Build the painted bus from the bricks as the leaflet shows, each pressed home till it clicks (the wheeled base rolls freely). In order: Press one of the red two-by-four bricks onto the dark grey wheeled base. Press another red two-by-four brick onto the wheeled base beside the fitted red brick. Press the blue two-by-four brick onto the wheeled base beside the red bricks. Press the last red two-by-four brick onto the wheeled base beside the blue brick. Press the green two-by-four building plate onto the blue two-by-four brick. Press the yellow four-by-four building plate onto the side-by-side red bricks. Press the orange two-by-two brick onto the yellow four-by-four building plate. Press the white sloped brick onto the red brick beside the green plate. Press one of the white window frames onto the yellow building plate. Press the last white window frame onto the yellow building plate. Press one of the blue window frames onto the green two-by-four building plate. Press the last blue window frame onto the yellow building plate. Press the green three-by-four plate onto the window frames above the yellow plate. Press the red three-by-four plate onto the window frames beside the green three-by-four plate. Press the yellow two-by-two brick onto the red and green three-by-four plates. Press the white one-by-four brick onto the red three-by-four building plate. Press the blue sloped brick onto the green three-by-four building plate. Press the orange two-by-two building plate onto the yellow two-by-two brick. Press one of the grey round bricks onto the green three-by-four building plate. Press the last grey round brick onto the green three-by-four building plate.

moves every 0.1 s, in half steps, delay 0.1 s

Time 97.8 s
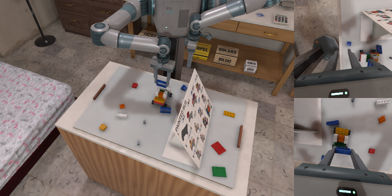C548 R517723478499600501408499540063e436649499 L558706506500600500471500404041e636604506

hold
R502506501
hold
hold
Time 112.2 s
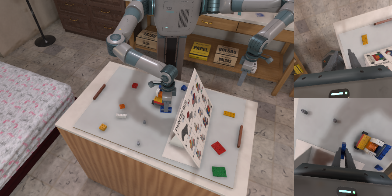C548 R519731439500600500512500599015e453658493 L635719473499600500446500416041e690632536

L630518446498518499500
L628518445498518499500
L628518445498516499500
L628518445498516499500
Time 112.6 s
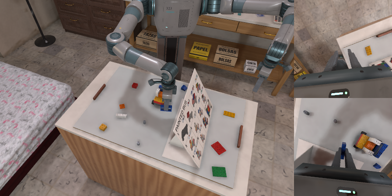C548 R519729439500600500512500599015e453658493 L656722463499600500438500421041e693638539

R499498502 L630518446500514497500e490516481
L628518445498514496500
L628518445497512497500
L627516443497512497500
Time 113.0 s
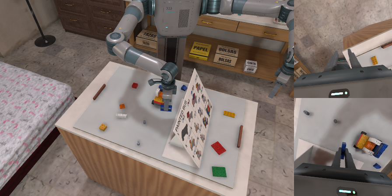C548 R519729439500600500512500599015e453658493 L677726454499600501432500427041e692641536

L624516447498510499500
L614514449498508499500
L594512458498506499500
R497498503 L571508467
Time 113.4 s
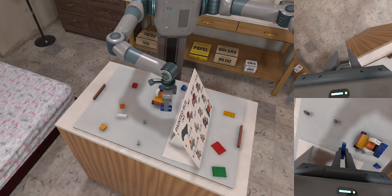C548 R519729439500600500512500599015e453658493 L698729446499600501428500430041e687646528

L542504480
hold
hold
hold
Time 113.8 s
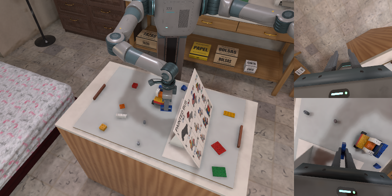C548 R519729439500600500512500599015e453658493 L705730442499600500427499431041e684648524

L499496502
hold
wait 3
R497498503 L495496503
L495494503
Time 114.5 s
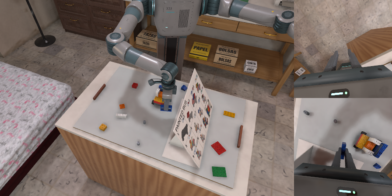C548 R519729439500600500512500599015e453658493 L705730442499600500428500431041e684648524

hold
hold
hold
hold
B500503494
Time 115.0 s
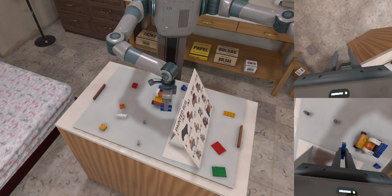C548 R519729439500600500512500599015e453658493 L705730442499600500428500431041e684648524

B500508484
B500514473
R499498502 B500519464
B501524454
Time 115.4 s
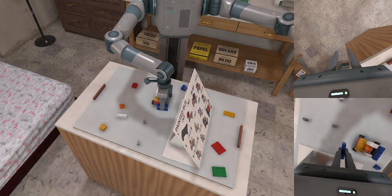C548 R511729441500600500519500598015e450658500 L697730430499600500423499437041e682648514

B501529445
B502533438
B502535432
B502537427
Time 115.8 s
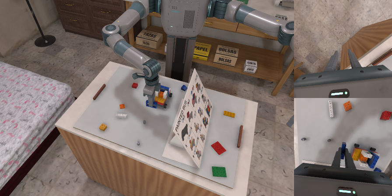C548 R494729448500600500537500593015e444658518 L674730403499600500412499452041e675648488

B502539424
B503540423
B503540422
B502539424
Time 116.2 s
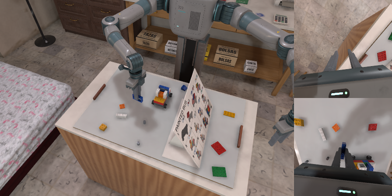C548 R474729463500600500558500581015e442658542 L639730376499600500403500474041e659648458

B502537427
B502535432
B502532438
B501528445
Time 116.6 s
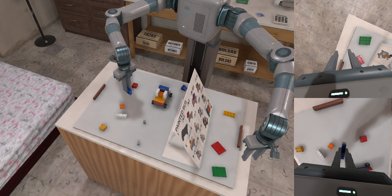C548 R459729479500600500574500567015e445658563 L602730360500600501400500495041e640648436

B501524454
B500519464
B500513474
B500508484
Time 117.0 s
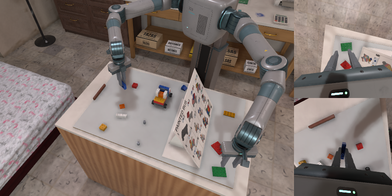C548 R453729489500600500581500558015e448658575 L581730354500600501400500507041e627648425

hold
hold
hold
hold
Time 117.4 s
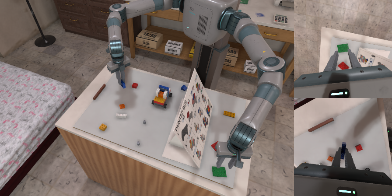C548 R453729490500600500582500557015e449658576 L579730354500600500400500508041e626648424

hold
R522482492500496500500 L498516506500500500540
R544468481500492500500 L494534508500502500540
R577462463500482500500 L492548509500502500528
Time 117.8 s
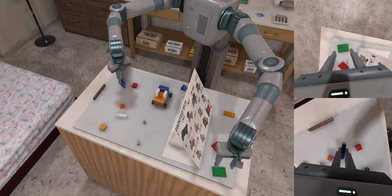C548 R455727489500600500581500559015e449657574 L579732354500600501400500508081e626649424

R602468449500476500500 L496548507
R620476438500468500500 L499534504
R629484435500462500500
R630488436498458499500 L499504504
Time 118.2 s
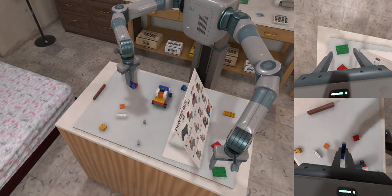C548 R473723479500600501570500571015e456654563 L578739354500600501400500509086e625653424

R630490436498458499500
R630492436498458499500
R630494436500462500500
R626500438500468500500
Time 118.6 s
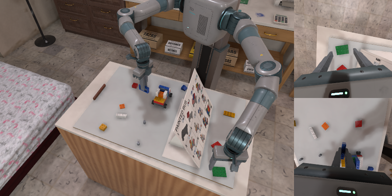C548 R493722468500600500552500585015e466654549 L578739354500600501400500509086e625653424

R615510442500474500500
R587524457498482499500
R554536475
R526530490
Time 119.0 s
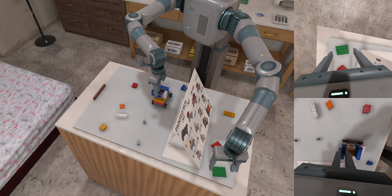C548 R509725460500600501542499591015e477656539 L578739354500600501400500509086e625653424

hold
hold
R500500503
hold
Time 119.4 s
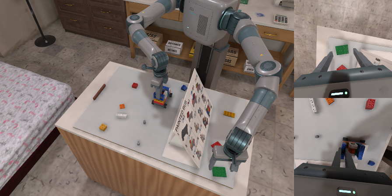C548 R510728459500600500541500591015e478657539 L578739354500600501400500509086e625652424

hold
hold
hold
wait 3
R499504504499500502500 L506522505
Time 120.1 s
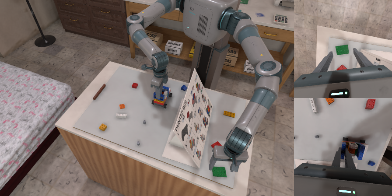C548 R510728459500600500541500591015e477657539 L578739354500600501400500509086e625653424

R499510507 L508546506
R499516507 L509560505498500499500
R499516504500498500500 L506558505
R499510504 L502540504
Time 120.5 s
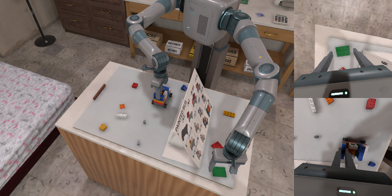C548 R510730460500600500541500591015e477659539 L579747355500600500400500509086e624657424

L501524506
R501502506500500500500
L502502504
hold
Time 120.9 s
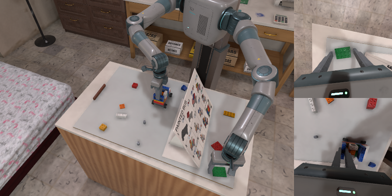C548 R510731460500600500541500591015e477659539 L579751355500600500400500509086e624659424

hold
hold
L499498504500500500460
L501496506500500500460
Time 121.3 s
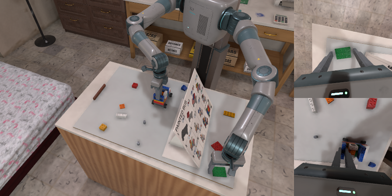C548 R510731460500600500541500591015e477659539 L579751355500600500400500509075e624659424

L501496506500500500460
L502496504500500500490
L500496503500500500490
L500496503500500500490
hold
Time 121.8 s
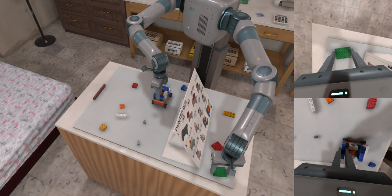C548 R510731460500600500541500591015e477659539 L579751355500600500400500509063e623659424

hold
L502494504
L502482504
L502462504
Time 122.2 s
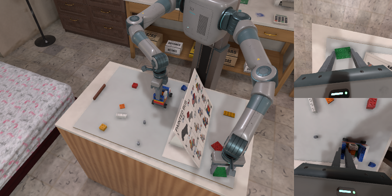C548 R510731460500600500541500591015e477659539 L579751355500600500400500509063e624659424

L499428504
L499402504
L499414504
hold
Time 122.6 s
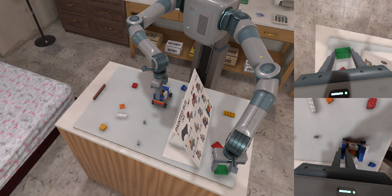C548 R510731460500600500541500591015e477659539 L579740355500600500400500509063e627652424

L502478504
hold
hold
hold
